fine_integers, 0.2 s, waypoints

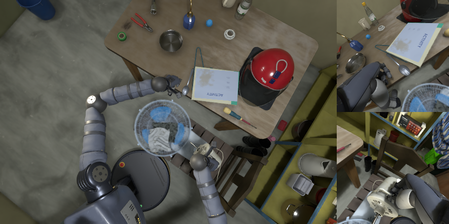R 549 38 888, 8 23 -97, 46 -87 -17, 0, tips 15 43 124, 21 50 125, 4 47 122, -12 46 120, -28 49 109. L 558 458 877, -8 -23 -97, -88 -44 18, 20, tips 17 -22 106, 17 -72 107, 6 -43 73, -10 -40 65, -21 -39 59. Camera 413 237 1897, 5 12 -99, 89 -45 -1
54918,3753,88830,-28461,-6859,-1908,0,1512,4256,12395,2105,5033,12506,379,4743,12200,-1242,4554,12046,-2834,4907,10937,55751,45824,87736,24803,-15024,697,2043,1657,-2207,10619,1675,-7166,10706,645,-4334,7314,-986,-3987,6527,-2142,-3916,5864

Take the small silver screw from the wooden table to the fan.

54925,3698,88885,-28457,-6838,-1923,0,1834,7913,10364,1810,2429,11005,476,4319,11908,-1135,4298,11908,-2725,4667,10843,56994,48579,86872,24964,-16988,386,1757,1727,-2317,10629,1748,-6843,10737,567,-4330,7424,-989,-3994,6667,-2125,-3913,5893
